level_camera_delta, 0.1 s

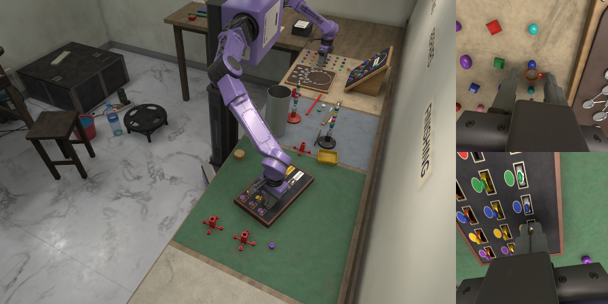R 143 885 637, 0 100 0, 73 0 -69, 5. L 559 910 1672, 0 100 0, -58 0 -82, 41. Base. Camera 930, -1 70 71, 100 1 0

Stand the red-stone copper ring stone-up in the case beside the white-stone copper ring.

R500506500500500500495 L500507500500500500500
